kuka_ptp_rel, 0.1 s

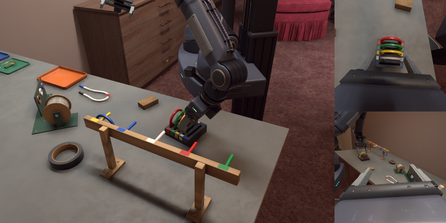R joints 22 20 14 112 66 71 29, 430 -75 273, 12 99 -11, 93 -8 36, 110. L joints 15 30 -81 114 52 78 12, 208 461 67, 36 -39 -85, -74 -67 0, 81. Torso joints 461. Camera 322 1131 580, -5 -81 -58, -99 10 -6

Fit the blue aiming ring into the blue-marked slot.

L: PTP_REL {A1 -5.07, A2 -1.28, A3 -5.16, A4 -0.03, A5 -0.56, A6 1.20, A7 3.45}
